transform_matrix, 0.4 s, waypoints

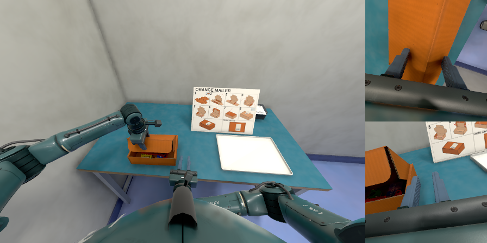R 421 -11 114, 99 -9 -11, -9 -100 0, 24. L 496 184 151, 19 -1 -98, -98 5 -19, 60. Base. Head 0 42. Camera 112 0 630, 74 0 -67, 0 -100 0
right matrix: 0.111 -0.088 0.990 0.421 -0.013 -0.996 -0.087 -0.011 0.994 -0.003 -0.111 0.114; gripper: 0.024
left matrix: -0.049 -0.980 0.194 0.496 -0.999 0.048 -0.009 0.184 -0.001 -0.195 -0.981 0.151; gripper: 0.060
base: 0.000 0.000 0.000
head: 0.001 0.732

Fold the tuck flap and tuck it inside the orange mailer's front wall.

right matrix: 0.219 0.049 0.974 0.467 0.371 -0.928 -0.036 -0.102 0.902 0.369 -0.222 0.133; gripper: 0.030
left matrix: -0.046 -0.905 0.422 0.484 -0.999 0.044 -0.016 0.184 -0.004 -0.423 -0.906 0.123
head: 0.003 0.731
